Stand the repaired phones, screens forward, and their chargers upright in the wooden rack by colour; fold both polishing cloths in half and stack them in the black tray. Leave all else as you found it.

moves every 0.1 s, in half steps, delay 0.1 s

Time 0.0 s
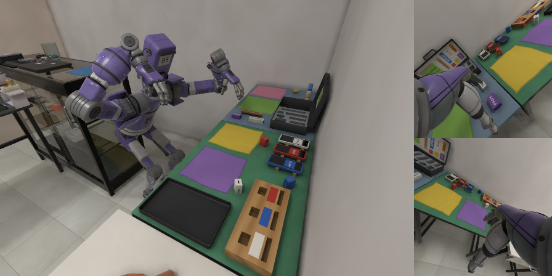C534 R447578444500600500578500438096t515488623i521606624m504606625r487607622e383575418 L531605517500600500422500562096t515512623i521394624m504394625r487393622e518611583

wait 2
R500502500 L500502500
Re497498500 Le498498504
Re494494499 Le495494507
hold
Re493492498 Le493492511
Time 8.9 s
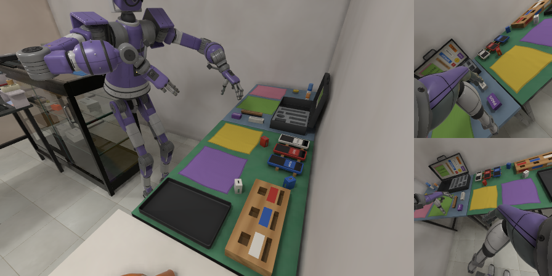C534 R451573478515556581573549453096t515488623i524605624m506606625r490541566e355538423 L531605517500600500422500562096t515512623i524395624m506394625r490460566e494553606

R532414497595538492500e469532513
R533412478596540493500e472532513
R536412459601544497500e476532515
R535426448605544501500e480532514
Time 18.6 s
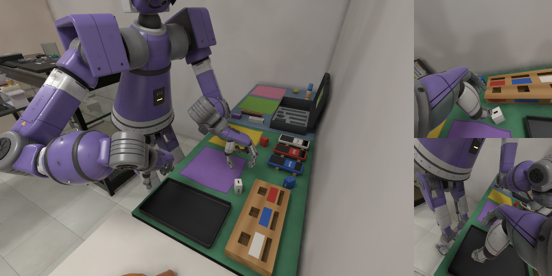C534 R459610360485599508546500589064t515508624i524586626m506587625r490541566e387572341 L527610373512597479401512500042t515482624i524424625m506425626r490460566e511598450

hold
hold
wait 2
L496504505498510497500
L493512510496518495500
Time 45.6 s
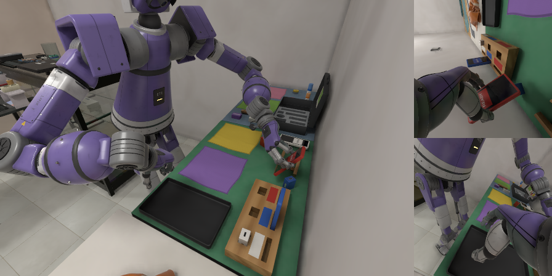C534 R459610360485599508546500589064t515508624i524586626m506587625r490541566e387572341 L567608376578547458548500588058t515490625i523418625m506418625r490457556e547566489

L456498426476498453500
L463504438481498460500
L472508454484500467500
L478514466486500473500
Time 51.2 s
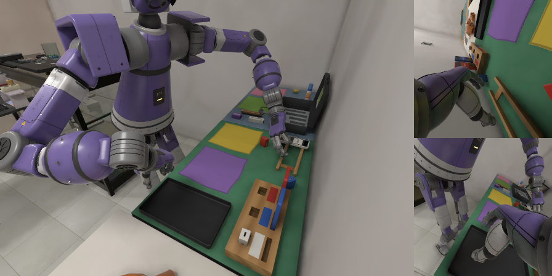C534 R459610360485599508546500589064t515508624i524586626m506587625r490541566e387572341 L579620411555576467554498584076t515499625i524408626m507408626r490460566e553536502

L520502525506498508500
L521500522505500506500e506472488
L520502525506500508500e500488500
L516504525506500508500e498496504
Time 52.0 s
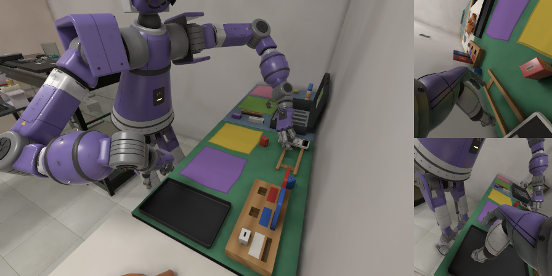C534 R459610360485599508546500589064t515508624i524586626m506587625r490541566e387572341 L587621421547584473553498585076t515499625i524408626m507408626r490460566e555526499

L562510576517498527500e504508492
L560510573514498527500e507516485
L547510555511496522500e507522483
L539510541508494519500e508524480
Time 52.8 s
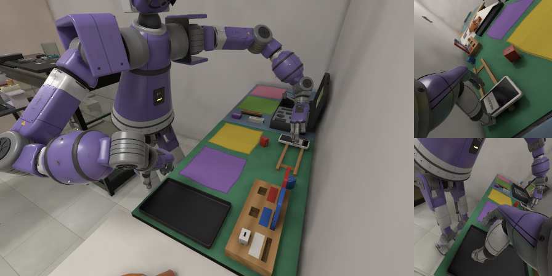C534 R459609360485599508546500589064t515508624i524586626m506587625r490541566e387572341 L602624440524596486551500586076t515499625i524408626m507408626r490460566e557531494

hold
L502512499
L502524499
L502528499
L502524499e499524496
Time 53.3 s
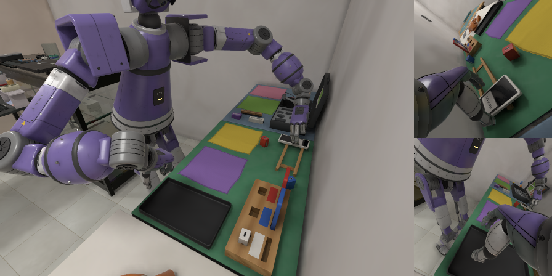C534 R459610360485599508546500589064t515508624i524586626m506587625r490541566e387572341 L602627440524596487550499586076t515499625i524408626m507408626r490460566e557533493

L500520500
L500520503
L502514499
L500512500
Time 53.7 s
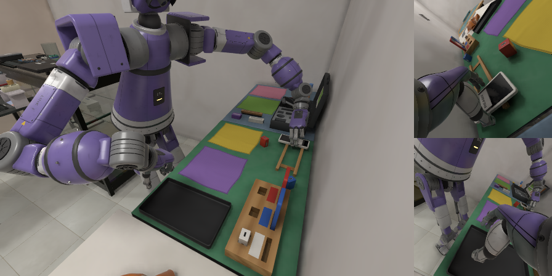C534 R459610360485599508546500589064t515508624i524586626m506587625r490541566e387572341 L602631440524596487551499586076t515499625i524408626m507408626r490460566e557537492

L499506498e498510504
hold
L500500500
Lt500499500i500502500m500503500
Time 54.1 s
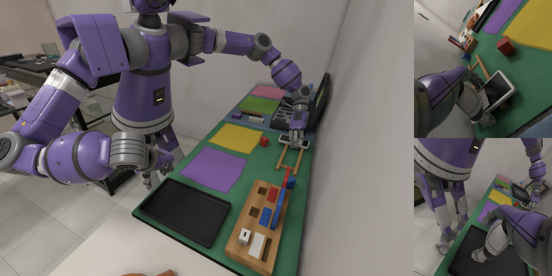C534 R459610360485599508546500589064t515508624i524586626m506587625r490541566e387572341 L602633440524596487551499586076t515499625i524408626m507408626r490460566e557539492

Lt500496500i500504500m500505500
Li500504500
Lt500497500i500504500m500505500
Lt500497500i500504500m500505500
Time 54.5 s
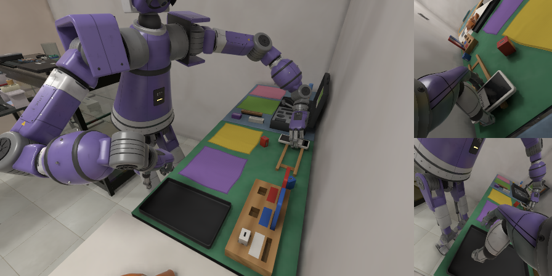C534 R459610360485599508546500589064t515508624i524586626m506587625r490541566e387572341 L602633440524596487551499586069t515496625i524411626m507412626r490460566e557538492

Lt500497500i500504500m500505500
Lt500496500i500504500m500500499
Li500505500
Lt500501500i500500499
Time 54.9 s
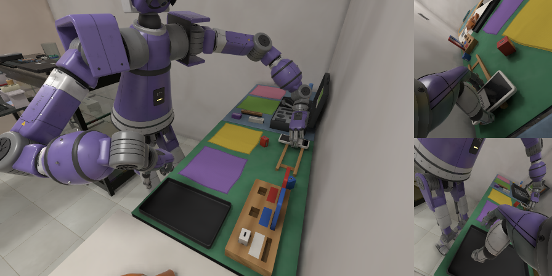C534 R459610360485599508546500589064t515508624i524586626m506587625r490541566e387572341 L602633440524596487551499586062t515493625i524416626m507416625r490460566e557538492

Lt500488499i499506499m499508499r500500499
L500498500t501474497i499512499m499514498r500500497
L500492500t502463493i499518498m499518496
L499484498498498501500r500500497
L492474486500492500500t502463492i498520497m500520496r500500497e494486522
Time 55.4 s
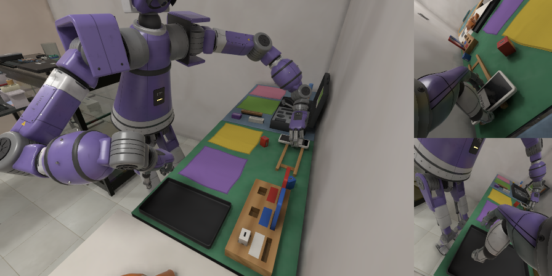C534 R459610360485599508546500589064t515508624i524586626m506587625r490541566e387572341 L602632440524596487551499586058t515491624i524418625m506418625r490460564e557538492

L482470471500486500500
L468470449500484500500r500499497
L455478431501484502500
L449486419500486500500r500499497e504488495
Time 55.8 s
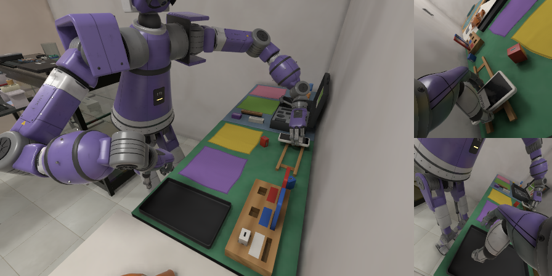C534 R459610360485599508546500589064t515508624i524586626m506587625r490541566e387572341 L598627434525596489543500590058t515491625i523418625m506418625r490460560e556534496

L443494408500486500500e509494479
L444504409498488501500e515494459
L445508411498488501500r500499498e519486442
L454514427500488500500e517484435
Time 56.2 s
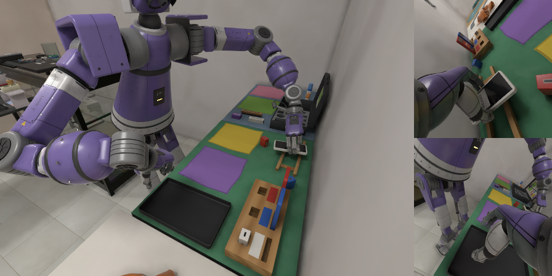C534 R459610360485599508546500589064t515508624i524586626m506587625r490541566e387573341 L587626416526596491534500594058t515491625i523418625m506418625r490459557e558532491

L461514439499488498500e515480432
L472516458497488500500e511482440
L481516474498490501500
L493508487500494500500
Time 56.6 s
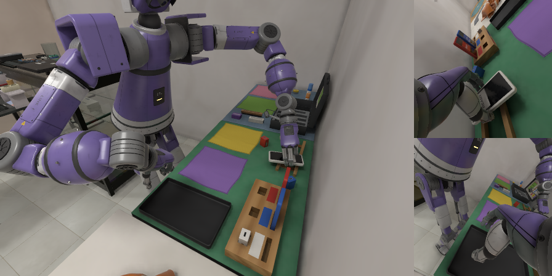C534 R459610360485599508546500589064t515508624i524586626m506587625r490541566e387572341 L579629403527596493525500597058t515491625i523418625m506418625r490458556e561528478

hold
hold
hold
L500506500
L499510498501502502500
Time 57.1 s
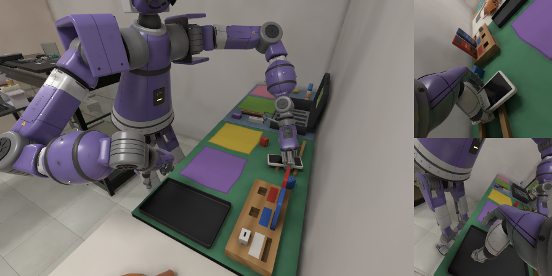C534 R459610360485599508546500589064t515508624i524586626m506587625r490541566e387572341 L578630402527596493523500597058t515491625i523418625m506418625r490458556e561527475

L499512498
L499510498501502502500t501471496i499514499m499515497r500499500
L499508498t500490500i500505500m500505499r500499500
Lt500501500i500499500m500499500r500501500
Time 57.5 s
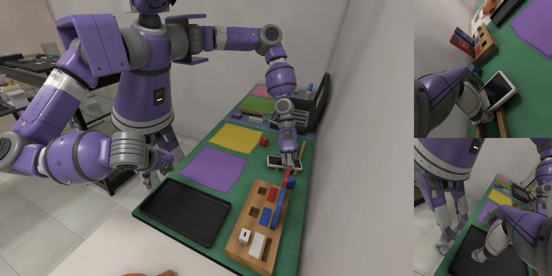C534 R459610360485599508546500589064t515508624i524586626m506587625r490541566e387572341 L578632401526596494524500597058t515491625i523418625m506418625r490457556e561530474

Lt500501500r500501500
Lt500501500i500498500m500498500
Lt500501500i500498500m500498500
Lt500505500i500494500m500494500r500500502
Lt500507500i500491500m500491500r500501505
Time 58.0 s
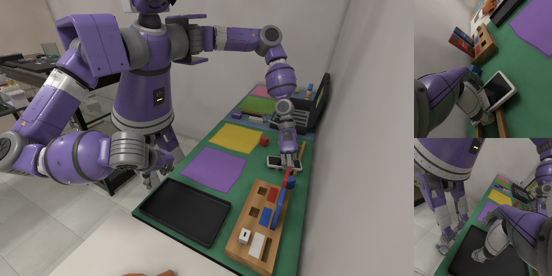C534 R459610360485599508546500589064t515508624i524586626m506587625r490541566e387572341 L578633401526596494524500597064t515495625i524415625m506415625r490458556e561530474

Lt500505500i500494500m500493500r500502506
Lt500501500r500502506
Lr500501505
hold
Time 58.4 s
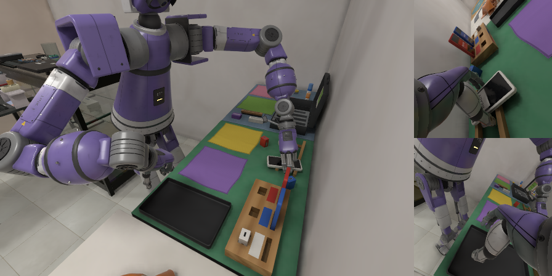C534 R459610360485599508546500589064t515508624i524586626m506587625r490541566e387572341 L578633401526596494524500597077t515500625i524408625m506408625r490460563e561530474

Lt500499500e498508511
Lr500500501
hold
Le498510511
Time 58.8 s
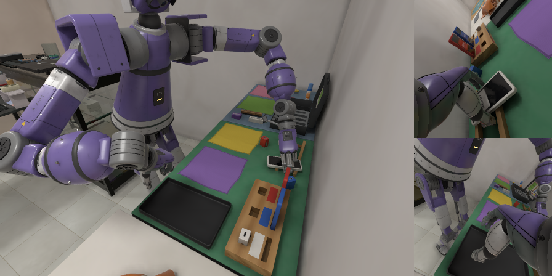C534 R459610360485599508546500589064t515508624i524586626m506587625r490541566e387572341 L578633401526596494524500597076t515499625i524408625m506408625r490460565e561531475

hold
L498500501e495520521
Le493526527
Le491530529
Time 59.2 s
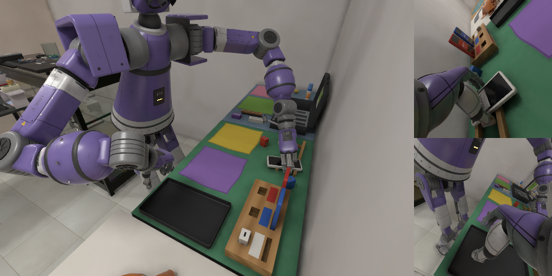C534 R459610360485599508546500589064t515508624i524586626m506587625r490541566e387572341 L578633401526596494524500597076t515499625i524408625m506408625r490460566e561534478

Le490532527
Le488536528
Le487536527
Le488536524
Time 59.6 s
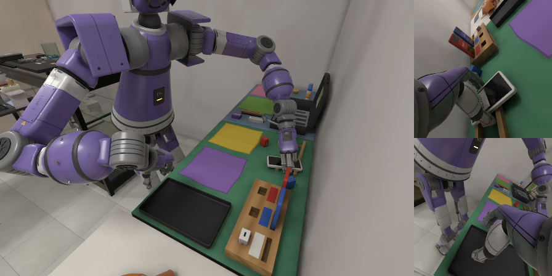C534 R459610360485599508546499589064t515508624i524586626m506587625r490541566e387572341 L578633401526596494524499597076t515499625i524408625m506408625r490460566e559541483

Le485536521
Le484536519
Le483536517
L500502500e483538515
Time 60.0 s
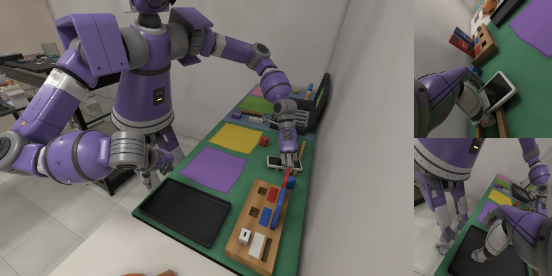C534 R459610360485599508546500589064t515508624i524586626m506587625r490541566e387572341 L578633401526596494524500597076t515499625i524408625m506408625r490460566e556548488

Le483536515
Le481538511
Le478540511
Le477538509
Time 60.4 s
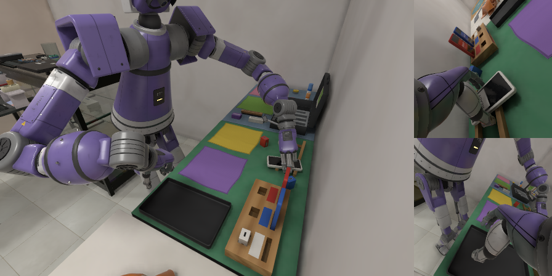C534 R459609360485599508546500589064t515508624i524586626m506587625r490541566e387572341 L578633401526596494524500597076t515499625i524408625m506408625r490460566e552556491

Le477540506
Le476542505
Le472544503
L500496500e476536500
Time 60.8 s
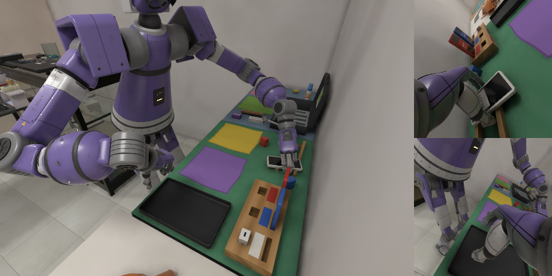C534 R459610360485599508546499589064t515508624i524586626m506587625r490541566e387573341 L578633401526596494524500597076t515499625i524408625m506408625r490460566e547564492

L501488502e488514504
L493480497498494497500
L476472490496482491500
L457468482491472484500
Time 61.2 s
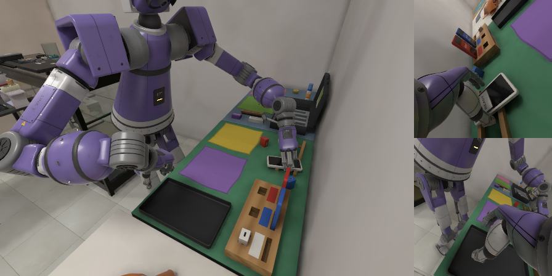C534 R459610360485599508546500589064t515508624i524586626m506587625r490541566e387572341 L577630401527596494521500598076t515499625i524408625m506408625r490460566e544568493

L447460474486464478500e450552516
L463462480489470488500e446562504
L502476499498490514500e480528490
L531490509507512537500e522488476
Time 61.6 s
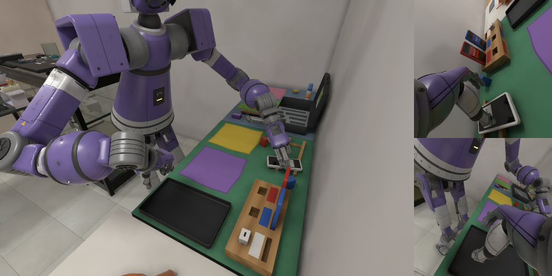C534 R459610360485599508546499589064t515508624i524586626m506587625r490541566e387572341 L569622397537593494501506600076t515499625i524408625m506408625r490460566e536576496

L544500513511522546500e540474463
L543504511511524546500
L537506510511522542500
L530506508508518539500
